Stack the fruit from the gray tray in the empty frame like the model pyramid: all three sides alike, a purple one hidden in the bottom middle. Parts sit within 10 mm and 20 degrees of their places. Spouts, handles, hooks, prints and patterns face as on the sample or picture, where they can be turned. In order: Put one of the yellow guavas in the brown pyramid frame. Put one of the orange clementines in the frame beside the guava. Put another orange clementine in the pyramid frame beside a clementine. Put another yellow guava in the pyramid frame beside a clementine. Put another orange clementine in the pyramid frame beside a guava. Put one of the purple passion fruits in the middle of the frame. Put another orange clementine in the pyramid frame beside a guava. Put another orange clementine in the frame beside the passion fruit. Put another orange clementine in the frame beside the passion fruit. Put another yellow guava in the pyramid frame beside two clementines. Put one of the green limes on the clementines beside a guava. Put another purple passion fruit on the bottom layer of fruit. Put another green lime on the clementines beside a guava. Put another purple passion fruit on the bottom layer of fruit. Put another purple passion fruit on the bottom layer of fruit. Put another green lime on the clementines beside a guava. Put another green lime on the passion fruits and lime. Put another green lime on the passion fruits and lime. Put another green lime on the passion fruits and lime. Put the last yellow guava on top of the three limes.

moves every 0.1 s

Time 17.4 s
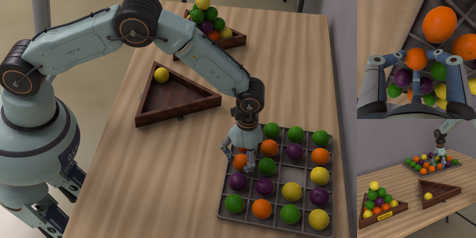C545 R544769478501600499597499476047t500468646i527516646m473516646e473655490

hold
R500498500
R500495500
R500490501
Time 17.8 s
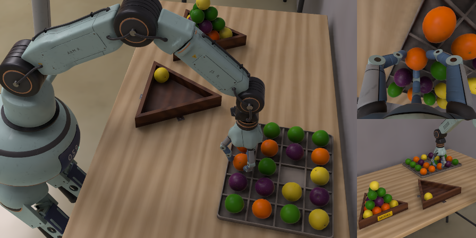C545 R544768478501600499597499476046t500468646i527516646m473516646e473655490

R499485502
R494479507
R489478514500500501500
R483479524501501502500
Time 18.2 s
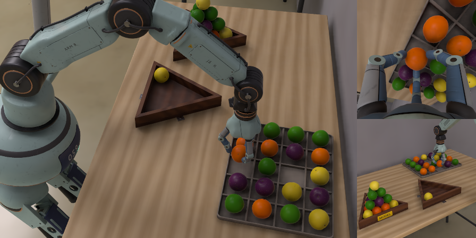C545 R542760481501600499597499476046t500468646i527516646m473516646e469649492

R476484533501503503500
R471489539501504503500
R469493543501504504500
R468495543502504504500
